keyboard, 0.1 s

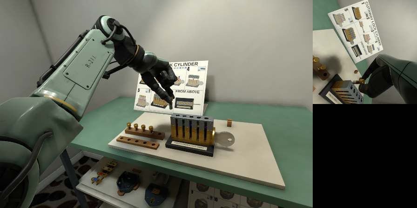R 30 162 479, 50 85 -16, 41 -7 91, 5, tips 19 37 149, 22 68 151, 8 54 76, -13 52 67. Camera 358, -4 36 93, 100 10 0

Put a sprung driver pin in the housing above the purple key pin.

> d20 s9 x5
